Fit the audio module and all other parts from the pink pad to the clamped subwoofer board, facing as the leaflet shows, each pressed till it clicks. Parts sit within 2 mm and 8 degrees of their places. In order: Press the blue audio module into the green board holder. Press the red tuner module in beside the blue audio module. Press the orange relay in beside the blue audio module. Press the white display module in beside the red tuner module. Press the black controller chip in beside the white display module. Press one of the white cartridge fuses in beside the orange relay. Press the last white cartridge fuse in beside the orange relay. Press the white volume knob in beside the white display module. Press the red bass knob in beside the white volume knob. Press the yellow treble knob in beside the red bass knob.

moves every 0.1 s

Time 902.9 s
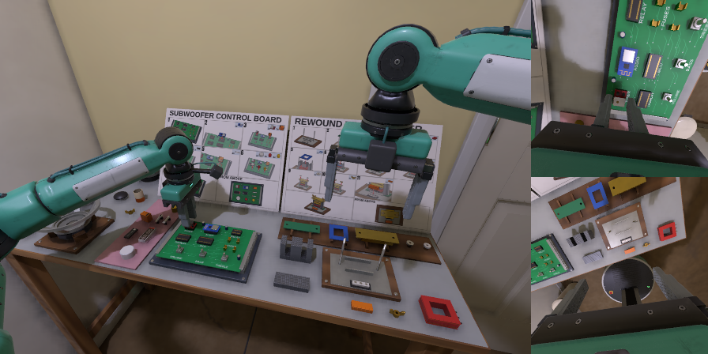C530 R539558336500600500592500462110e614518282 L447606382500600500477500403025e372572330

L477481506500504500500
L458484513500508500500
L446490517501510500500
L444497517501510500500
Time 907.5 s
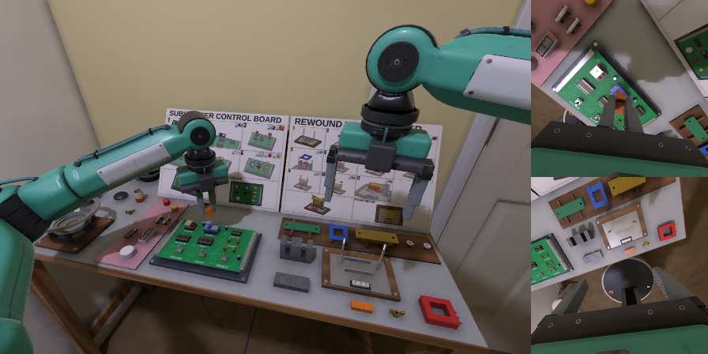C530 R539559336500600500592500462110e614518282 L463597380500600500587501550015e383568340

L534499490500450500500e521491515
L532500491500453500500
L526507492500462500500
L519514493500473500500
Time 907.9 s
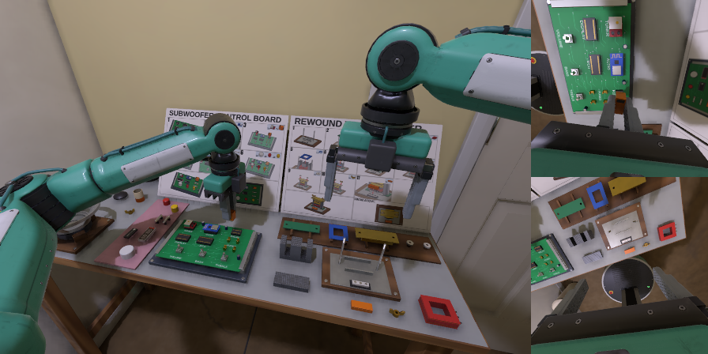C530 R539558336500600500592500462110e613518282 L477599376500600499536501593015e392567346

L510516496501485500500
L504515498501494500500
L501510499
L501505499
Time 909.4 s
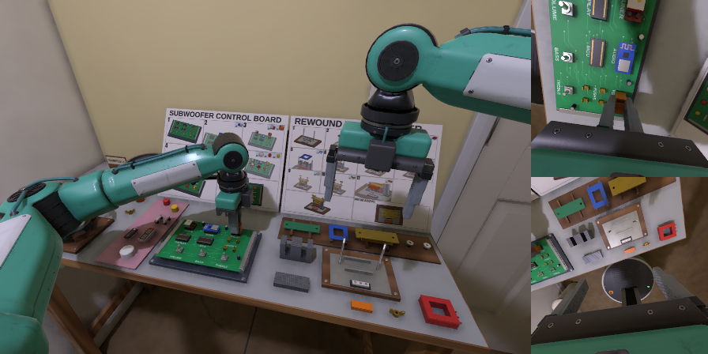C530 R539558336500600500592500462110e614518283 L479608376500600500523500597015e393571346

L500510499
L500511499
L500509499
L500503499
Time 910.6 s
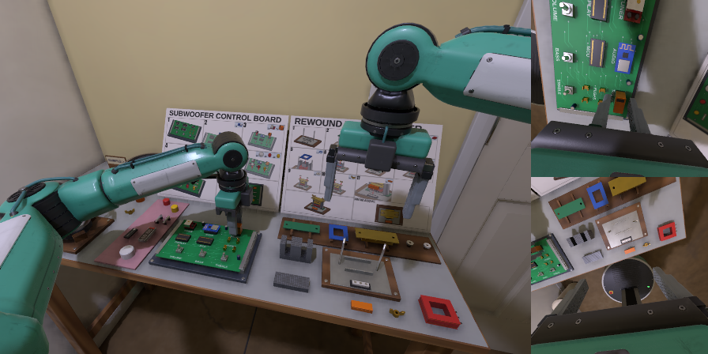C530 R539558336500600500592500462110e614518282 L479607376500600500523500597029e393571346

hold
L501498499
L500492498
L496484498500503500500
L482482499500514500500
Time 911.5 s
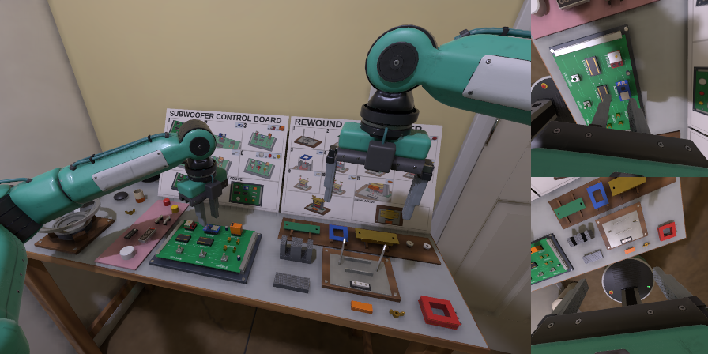C530 R539559336500600500592500462110e614518282 L460601376500600500567500574029e378567336

L444499500500542500500e465494467
L445498501500542500500
L446498501500541500500
L451499500500538501500
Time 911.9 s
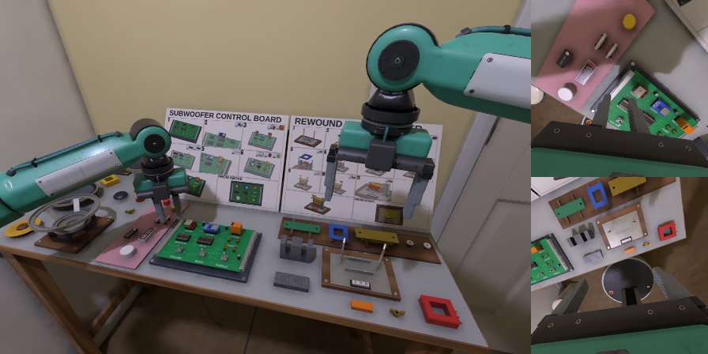C530 R539558336500600500592500462110e614518282 L435600377501600500598499520029e363564320

L458501500501533501500
L469507500501524501500
L479513500500516501500
L489515499500509500500
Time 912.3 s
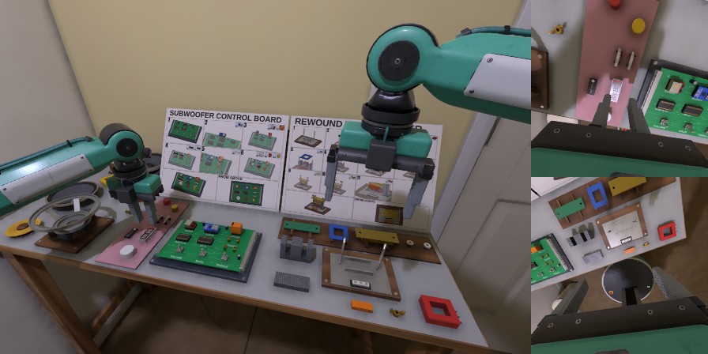C530 R539558336500600500592500462110e614518282 L421604378500600500598500482029e357563311

L496513499500504500500
L499508499
L501504499
hold
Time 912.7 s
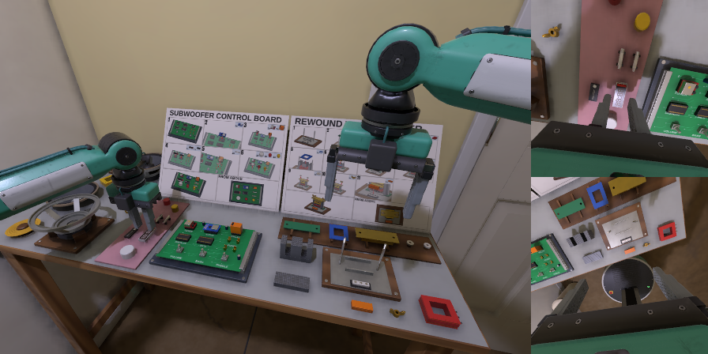C530 R539558336500600500592500462110e614518282 L419608378500600500598500478029e356563310

hold
hold
L500504499
L500510500
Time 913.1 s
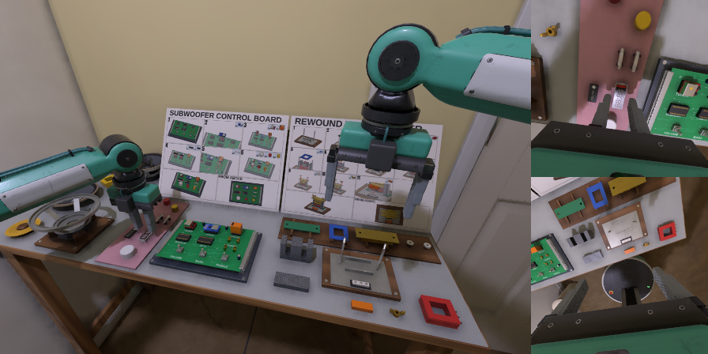C530 R539558336500600500592500462110e614518282 L419610378500600500598500478029e356563310

L500511499500501500500
L500509499
L500506499
L500503499
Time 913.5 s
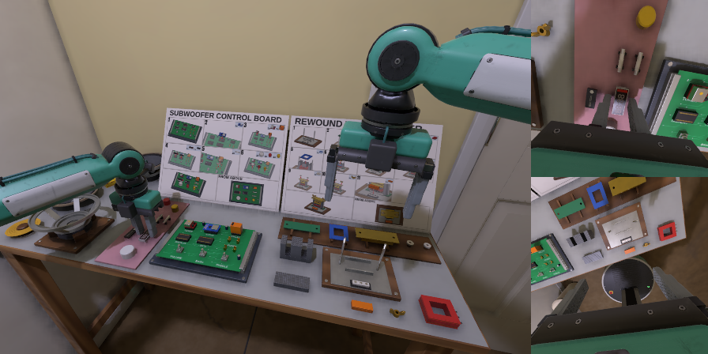C530 R539558336500600500592500462110e614518282 L419614378500600500597500477029e356564309

hold
hold
hold
L501499499500500500471
hold
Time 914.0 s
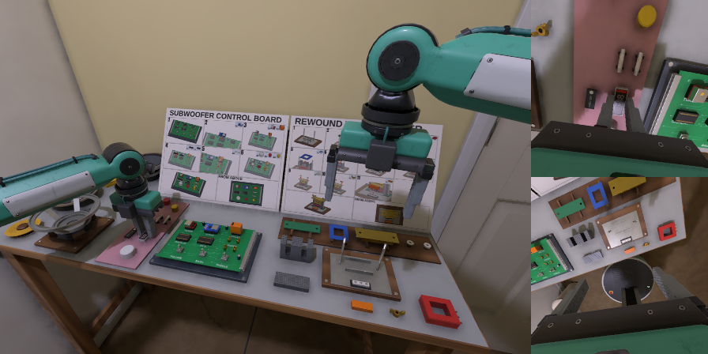C530 R539558336500600500592500462110e614518282 L419614378500600500597500477019e356564309

hold
hold
L501494499
L501487499
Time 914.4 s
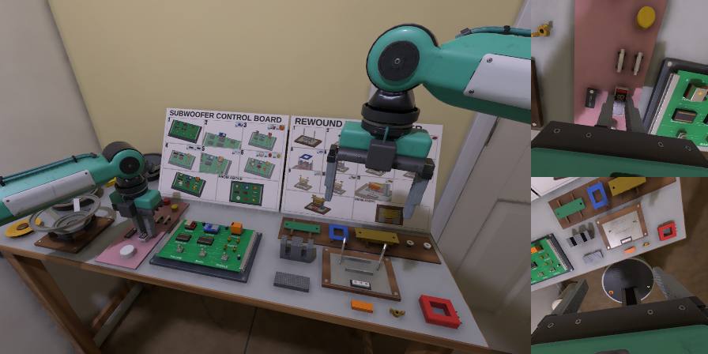C530 R539558336500600500592500462110e614518282 L419613378500600500597500477019e356564309

L501475498501501500500
L502462498500504500500
L509463496500515500500
L519477494500531501500
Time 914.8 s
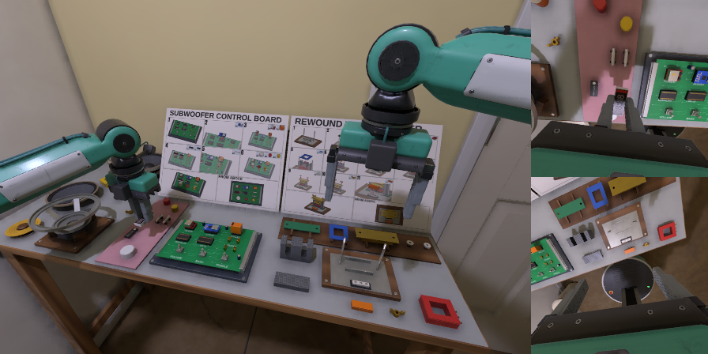C530 R539558336500600500592500462110e614518282 L422599377500600500592500461019e357563311

L526490493500542501500
L528496493500546500500e511501517
L528499492500547500500e510499515
L528499492501547500500
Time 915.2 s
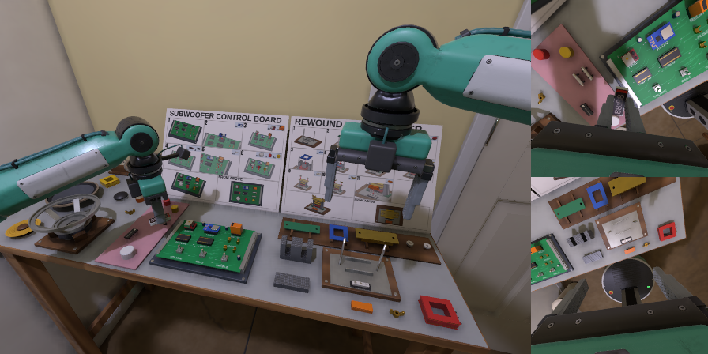C530 R539559336500600500592500462110e614519282 L434599374500600500545500411019e361564318

L527499492500545500500
L525499493500543500500
L522504494500537500500
L516513495500526499500
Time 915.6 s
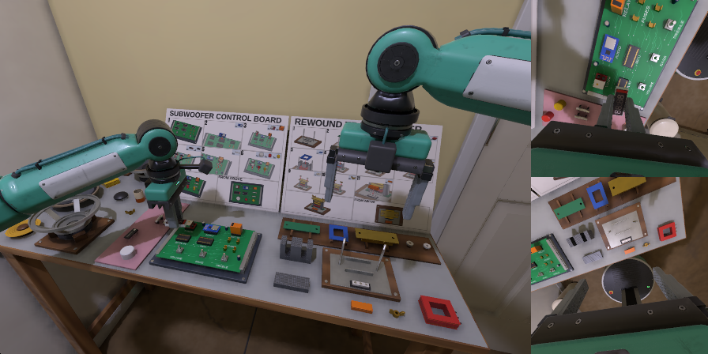C530 R539559336500600500592500462110e614519282 L444600372500600500487500401019e366565324

L509517496500515499500
L504515498501507500500
L501511498
L501506499500500500500
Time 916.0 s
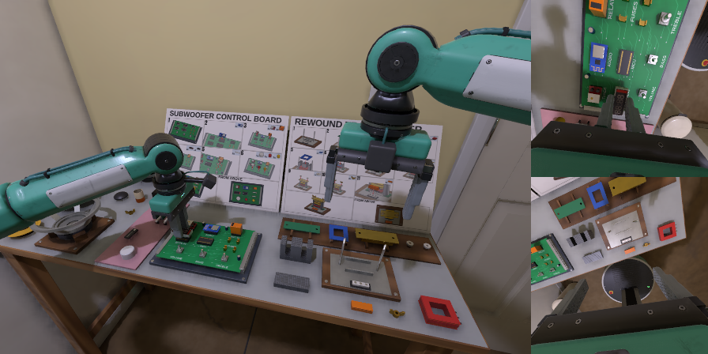C530 R539559336500600500592500462110e614518282 L446607371500600500478500403019e366567324

L500502499
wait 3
L501499499
hold
L501500499500501500500
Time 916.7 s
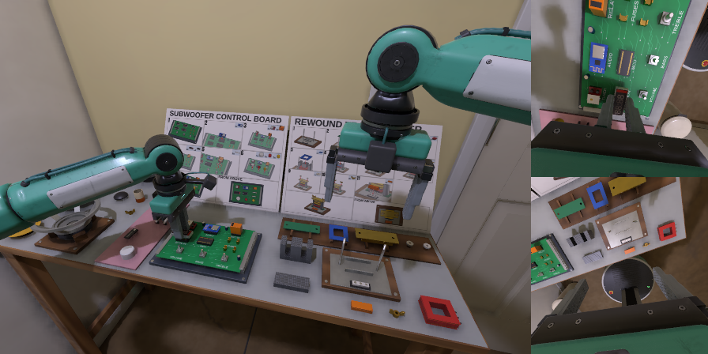C530 R539559336500600500592500462110e614519282 L446607371500600500478500403019e366567324

L501502499
L501505499
L501508498
L501510498
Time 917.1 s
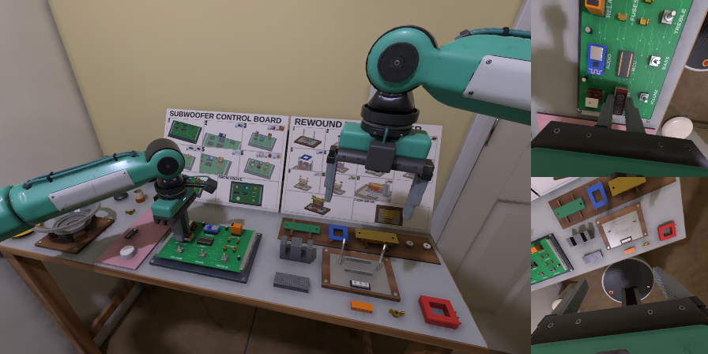C530 R539559336500600500592500462110e614519283 L446610371500600500477500403019e366568324

L500510499
hold
L500509499
L500503499
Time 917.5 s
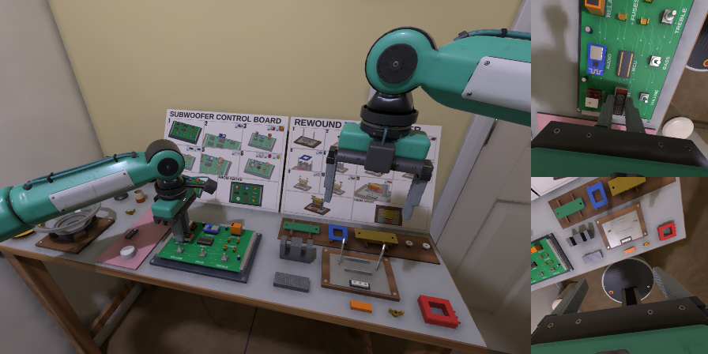C530 R539559336500600500592500462110e614519283 L446610372500600500477500403019e366568324

L500497499
L500496499
hold
hold
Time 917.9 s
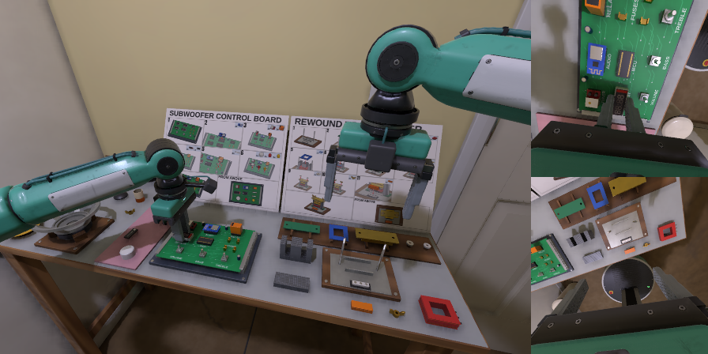C530 R539559336500600500592500462110e614518282 L446610371500600500477500403019e366568324

hold
L500496499500500500510
L500496499500500500506
hold
hold
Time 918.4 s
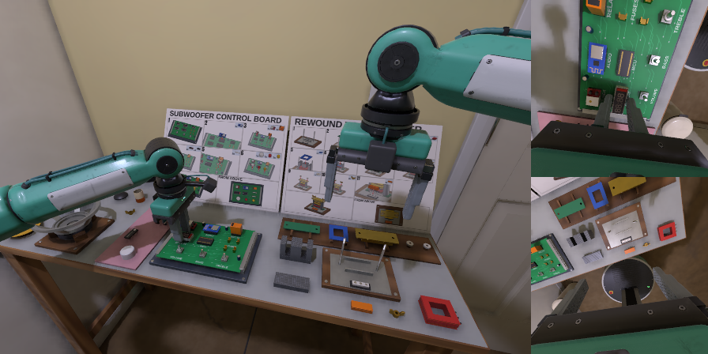C530 R539559336500600500592500462110e614518282 L446609371500600500477500403025e366568324

L501498499
L500490499500499500500
L497482499500496500500
L486480501500483500500
